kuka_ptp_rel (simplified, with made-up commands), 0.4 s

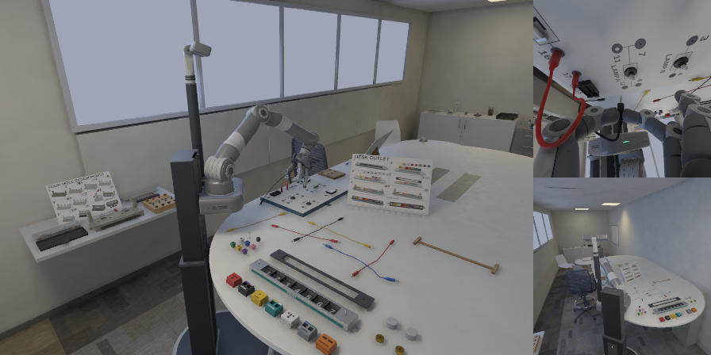R joints -57 54 -30 76 -26 121 46, 441 289 124, -49 -45 -74, 51 -84 17, 4, tips 0 -16 159, 30 95 177, 0 10 161, -30 95 176. Torso joints 973. Base. Camera 197 -1453 798, 5 94 -35, 100 -7 -2

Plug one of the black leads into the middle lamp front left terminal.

PTP_REL {A1 4.09, A2 8.85, A3 1.83, A4 -12.65, A5 -1.28, A6 4.78, A7 -1.75}
GRIP(0.0)
